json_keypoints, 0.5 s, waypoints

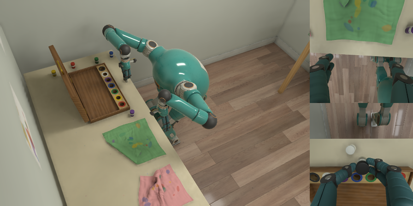R 370 -113 109, 0 0 -100, -4 100 0, 22, tips 0 -19 145, 12 19 147, -12 21 147. L 343 352 142, 0 0 -100, 0 -100 0, 126, tips 0 75 145, 12 -74 147, -12 -74 147. Base. Camera 940 1166 1554, -35 -52 -78, -88 47 8
{"right": {"points": [369.7, -113.0, 228.9, 370.4, -134.2, 108.9, 368.6, -91.9, 108.9], "thumb": [0.0, -19.4, 145.5], "index": [11.5, 19.1, 146.6], "middle": [-11.5, 21.0, 146.8]}, "left": {"points": [343.3, 352.6, 261.7, 343.5, 279.4, 141.7, 343.4, 425.5, 141.6], "thumb": [0.0, 75.1, 145.4], "index": [11.5, -74.1, 146.5], "middle": [-11.5, -74.1, 146.5]}, "base": [0.0, 0.0, 0.000]}

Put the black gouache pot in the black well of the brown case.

{"right": {"points": [449.0, -280.0, 228.9, 449.6, -294.2, 109.0, 448.4, -266.9, 108.9], "thumb": [0.0, -8.4, 141.5], "index": [11.5, 11.1, 143.6], "middle": [-11.5, 10.9, 143.7]}, "left": {"points": [343.3, 352.5, 261.7, 343.4, 279.5, 141.7, 343.4, 425.6, 141.7]}, "base": [0.1, -0.2, 0.000]}
